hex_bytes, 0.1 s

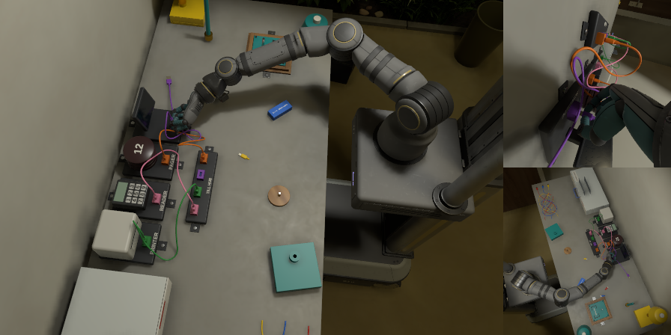R -188 1006 637, -84 53 5, -11 -8 -99, 1, tips 13 30 90, 16 48 92, 5 38 53. Base. Camera 1047, 4 90 44, 100 -4 0

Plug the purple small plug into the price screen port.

8007F87FE7F97ED80BFFF800800800800800800800800800800800800
